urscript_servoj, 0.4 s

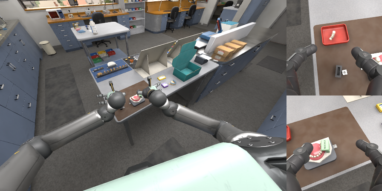R joints 21 40 -45 133 18 -82 128, 571 -163 1032, 83 -1 -56, 1 -100 3, 74, tips 0 -47 145, 23 102 129, 0 45 147, -23 102 130. L joints 49 25 -75 115 26 -99 141, 594 48 1008, 75 12 -65, 11 -99 -6, 59, tips 0 39 145, 23 -103 129, 0 -37 147, -23 -103 129. Torso joints 770. Base. Camera 129 -22 1498, 64 -18 -75, -27 -96 0
servoj([0.3745, 0.6939, -0.7898, 2.3209, 0.3093, -1.4352, 2.2355]) # right
rq_move(105) # right
set_thumb([0.000, -0.047, 0.145]) # right
set_index([0.023, 0.102, 0.129]) # right
set_middle([0.000, 0.045, 0.147]) # right
set_ring([-0.023, 0.102, 0.130]) # right
servoj([0.8529, 0.4293, -1.3019, 2.0153, 0.4610, -1.7286, 2.4602]) # left
rq_move(136) # left
set_thumb([0.000, 0.039, 0.145]) # left
set_index([0.023, -0.103, 0.129]) # left
set_middle([0.000, -0.037, 0.147]) # left
set_ring([-0.023, -0.103, 0.129]) # left
set_torso([0.770])
set_base([0.000, 0.000, 0.0000])

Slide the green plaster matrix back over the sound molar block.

servoj([0.3411, 0.6942, -0.7373, 2.3505, 0.2581, -1.4504, 2.2534]) # right
rq_move(100) # right
set_index([0.023, 0.102, 0.130]) # right
set_middle([0.000, 0.046, 0.147]) # right
set_ring([-0.023, 0.103, 0.129]) # right
servoj([0.8533, 0.4281, -1.3005, 2.0149, 0.4606, -1.7302, 2.4590]) # left
rq_move(135) # left
set_middle([0.000, -0.038, 0.147]) # left
set_base([0.000, 0.000, -0.0001])
